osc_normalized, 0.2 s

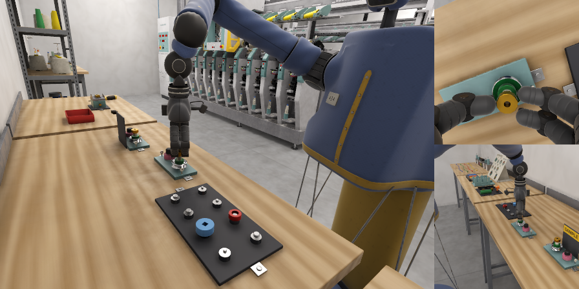R 695 -45 67, 0 -1 -100, 8 100 -1, 25, tips 0 -25 158, 15 23 161, -15 23 160. Camera 770 657 365, -25 -90 -36, -97 25 5

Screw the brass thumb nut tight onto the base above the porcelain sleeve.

[0.003, 0.001, -0.002, 0.002, 0.002, 0.589, 0.66, 0.000, 0.000, 0.000, 0.000, 0.000, 0.000, 0.000, 0.000, 0.000]
